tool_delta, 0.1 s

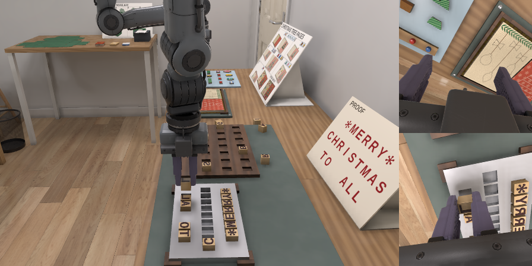R -34 397 605, 0 100 0, 100 0 1, 21. L 0 318 1420, 0 100 0, 36 0 -93, 94. Base. Camera 465, 0 43 90, 100 1 0

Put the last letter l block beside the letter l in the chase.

R500499501500500500491 L500500500 B500500500
